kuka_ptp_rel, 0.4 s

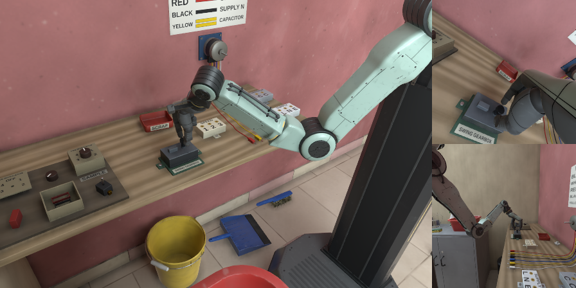R joints 34 24 100 -33 -103 49, 500 -411 85, 0 0 -100, -13 -99 0, 16, tips 20 31 149, 20 80 150, 8 52 90, -13 48 80. Torso joints 644. Base. Camera 913 327 651, -48 -66 -57, -82 57 3

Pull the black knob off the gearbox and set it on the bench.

PTP_REL {A1 0.06, A2 -0.41, A3 -0.64, A4 0.16, A5 0.89, A6 0.54}
GRIP(5.6)
SET_thumb({thumb_x 0.0, thumb_y 6.1, thumb_z 0.0})
SET_index({index_x 1.4, index_y -9.7, index_z 0.1})
